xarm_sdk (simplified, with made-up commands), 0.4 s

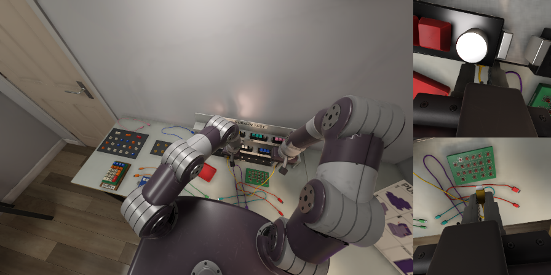R 407 -235 224, 6 0 -100, -1 -100 0, 11. L 499 -14 53, 16 6 -98, 0 -100 -6, 23. Base. Camera 16 15 900, 57 13 -81, 22 -98 0
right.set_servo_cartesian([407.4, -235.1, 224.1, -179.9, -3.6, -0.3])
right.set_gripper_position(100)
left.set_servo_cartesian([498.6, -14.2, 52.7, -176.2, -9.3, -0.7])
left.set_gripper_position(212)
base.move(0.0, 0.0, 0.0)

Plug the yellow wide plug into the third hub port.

right.set_servo_cartesian([415.6, -212.8, 225.8, -179.9, -3.7, -0.3])
right.set_gripper_position(0)
left.set_servo_cartesian([472.3, -16.0, 142.1, -176.1, -9.7, -0.8])
base.move(0.2, 0.1, 0.0)
